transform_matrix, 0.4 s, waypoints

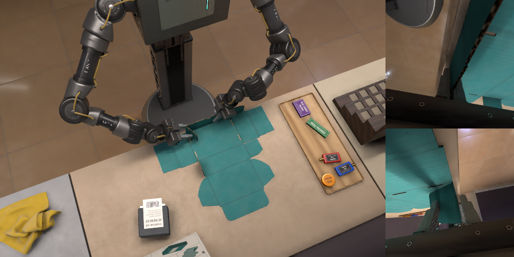R 403 -116 895, 2 79 -61, -100 1 -2, 41. L 390 29 889, 2 -44 -90, 100 -1 2, 3. Base. Camera 933 -322 2251, -36 16 -92, 39 92 1
right matrix: 0.010 -1.000 0.019 0.403 -0.612 0.009 0.791 -0.116 -0.791 -0.019 -0.612 0.895; gripper: 0.041
left matrix: 0.016 1.000 0.019 0.390 0.900 -0.006 -0.436 0.029 -0.435 0.024 -0.900 0.889; gripper: 0.003
base: 0.000 0.000 0.000

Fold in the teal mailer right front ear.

right matrix: 0.007 -1.000 0.019 0.393 -0.613 0.010 0.790 -0.085 -0.790 -0.017 -0.613 0.895; gripper: 0.000
left matrix: 0.017 1.000 0.012 0.391 0.904 -0.011 -0.426 0.029 -0.426 0.018 -0.904 0.887; gripper: 0.000
